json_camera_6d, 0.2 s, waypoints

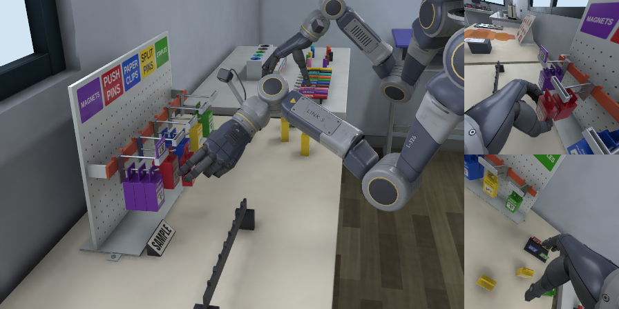R 152 -202 1460, 3 92 40, -97 -6 22, 96, tips 15 -12 123, 21 106 124, 4 106 125, -13 107 122, -28 104 102. L -88 30 1102, -67 60 44, 24 -39 89, 40, tips 16 -17 124, 24 -73 125, 6 -71 125, -10 -42 58, -21 -41 52. Base. Camera 1388, -3 -92 -40
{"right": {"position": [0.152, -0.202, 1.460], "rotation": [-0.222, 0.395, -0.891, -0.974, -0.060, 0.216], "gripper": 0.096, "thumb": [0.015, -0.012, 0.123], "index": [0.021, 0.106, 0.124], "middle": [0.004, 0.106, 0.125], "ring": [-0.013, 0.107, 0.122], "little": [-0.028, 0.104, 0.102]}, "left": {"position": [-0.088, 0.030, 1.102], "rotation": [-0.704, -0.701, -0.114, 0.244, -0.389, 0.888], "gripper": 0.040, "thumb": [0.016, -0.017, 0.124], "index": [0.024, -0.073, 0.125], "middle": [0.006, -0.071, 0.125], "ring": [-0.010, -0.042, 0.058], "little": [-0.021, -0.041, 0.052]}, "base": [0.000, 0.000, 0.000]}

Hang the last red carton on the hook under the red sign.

{"right": {"position": [0.152, -0.202, 1.459], "rotation": [-0.222, 0.397, -0.891, -0.975, -0.061, 0.216], "gripper": 0.096, "thumb": [0.015, -0.012, 0.123], "index": [0.021, 0.106, 0.124], "middle": [0.004, 0.106, 0.125], "ring": [-0.013, 0.107, 0.122], "little": [-0.028, 0.104, 0.102]}, "left": {"position": [-0.088, 0.031, 1.100], "rotation": [-0.686, -0.721, -0.094, 0.294, -0.394, 0.871], "gripper": 0.025, "thumb": [0.017, -0.024, 0.123], "index": [0.023, -0.069, 0.125], "middle": [0.006, -0.068, 0.124], "ring": [-0.010, -0.041, 0.059], "little": [-0.021, -0.041, 0.053]}, "base": [0.000, -0.001, 0.000]}
